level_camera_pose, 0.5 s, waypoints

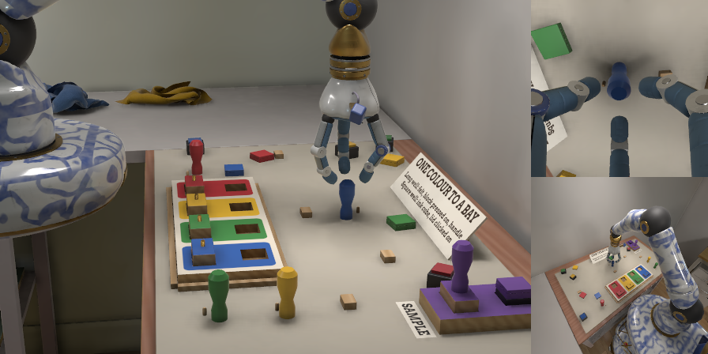R 124 414 1207, 0 100 1, -89 0 46, 40, tips 0 -28 146, 24 14 147, -24 14 147. Base. Camera 507, 0 33 94, 100 0 0
R531603552500600501411500546040t500500500i500500500m500500500 B500500500

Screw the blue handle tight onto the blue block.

R531609551500600500411500546007t500513498i485491496m515492496
